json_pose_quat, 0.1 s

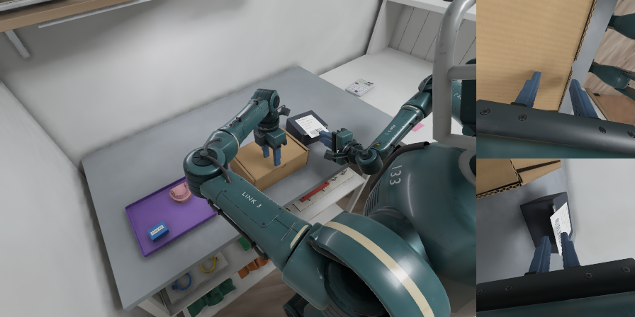R 451 -196 82, 94 -16 -31, 30 -4 95, 18. L 465 31 105, -18 0 -98, -98 1 18, 48. Base. Camera 43 389 717, 59 -32 -74, -55 -83 -7
{"right": {"position": [0.451, -0.196, 0.082], "rotation": [0.452, 0.614, 0.526, 0.378], "gripper": 0.018}, "left": {"position": [0.465, 0.031, 0.105], "rotation": [0.062, 0.700, -0.709, -0.062], "gripper": 0.048}, "base": [0.000, 0.000, 0.000]}

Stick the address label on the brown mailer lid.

{"right": {"position": [0.464, -0.199, 0.082], "rotation": [0.454, 0.612, 0.524, 0.380]}, "left": {"position": [0.485, 0.045, 0.127], "rotation": [0.046, 0.703, -0.708, -0.046]}}
